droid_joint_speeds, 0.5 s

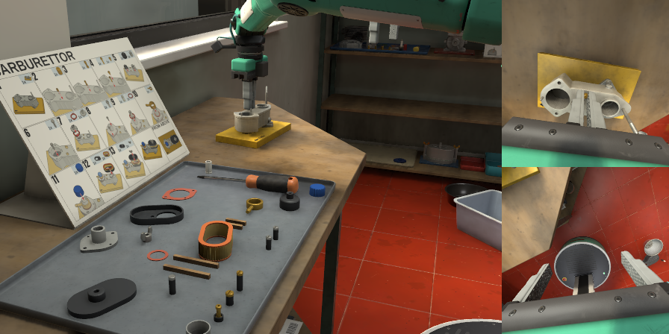R joints 102 37 -85 115 -76 97 -101, 487 -118 259, 0 0 -100, 0 -100 0, 110. L joints 97 13 -115 59 108 -74 50, 748 98 85, 1 0 -100, 14 -99 0, 6. Torso joints 570. Base. Camera -62 1171 404, 56 -75 -34, -80 -60 1

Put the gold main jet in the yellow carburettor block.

[0.00, 0.00, 0.00, 0.00, 0.00, 0.00, 0.00, 0.00, 0.00, 0.00, 0.00, 0.01, 0.00, 0.00, 0.00, 0.81, 0.000, 0.000, 0.000, 0.000]
